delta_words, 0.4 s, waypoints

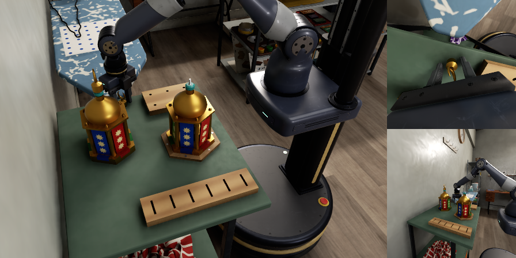R -233 669 842, 0 100 0, 63 0 77, 44. Base. Camera 683, 0 68 73, 100 0 0

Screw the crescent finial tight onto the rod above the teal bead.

R away 1 tipaway 0 close 44 B500500500
